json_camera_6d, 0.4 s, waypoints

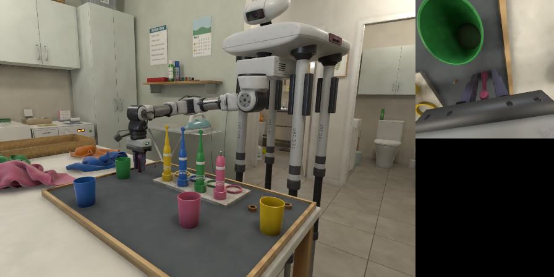R -285 119 1012, -1 98 17, -78 -11 62, 32. Base. Camera 333, 2 -98 -17
{"arm": {"position": [-0.285, 0.119, 1.012], "rotation": [-0.628, 0.130, -0.768, -0.778, -0.114, 0.617], "gripper": 0.032}, "base": [0.000, 0.000, 0.000]}

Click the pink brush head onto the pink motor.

{"arm": {"position": [-0.285, 0.120, 1.012], "rotation": [-0.627, 0.128, -0.768, -0.779, -0.116, 0.616], "gripper": 0.000}, "base": [0.000, 0.000, 0.000]}
